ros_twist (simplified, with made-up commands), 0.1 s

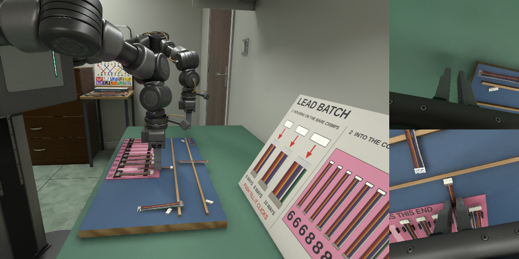R 531 -23 35, 0 0 -100, 31 -95 0, 9. L 549 354 62, 0 0 -100, 31 -95 0, 13. Camera 750 -638 339, -16 95 -28, 98 18 2

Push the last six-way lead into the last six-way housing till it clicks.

right_twist: {linear: {x: -0.046, y: 0.051, z: 0.055}, angular: {x: 0.00, y: 0.00, z: 0.00}}
right_gripper: {position: 0.000}
left_twist: {linear: {x: 0.000, y: 0.000, z: 0.000}, angular: {x: 0.00, y: 0.00, z: 0.00}}
left_gripper: {position: 0.013}
